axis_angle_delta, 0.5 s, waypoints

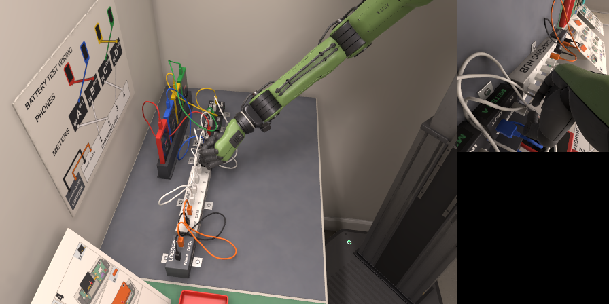R 440 -461 63, 57 -68 -46, 70 69 -16, 2, tips 17 34 106, 18 60 107, 6 44 74, -10 40 66. Base. Camera 807 157 824, -41 -55 -73, -80 60 0

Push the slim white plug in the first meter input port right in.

position: -0.3 -0.5 0.4; rotation: -0.40 -0.62 -0.67 0.1; gripper: 0.2; thumb: 0.0 0.0 0.0; index: 0.0 0.0 0.0; middle: 0.0 0.0 -0.1; ring: 0.0 0.0 0.0
base: 0.0 0.0 0.0
